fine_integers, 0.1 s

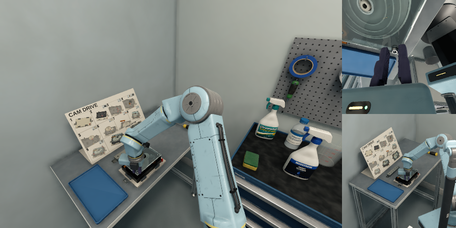R 516 117 72, 0 0 -100, -49 -87 0, 17. Base. Camera 23 152 682, 79 -31 -53, -37 -93 0
51634,11692,7232,30360,-7999,29,1676,0,0,0

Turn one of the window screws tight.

51822,11885,7234,30347,-8044,25,1674,-19,-4,4
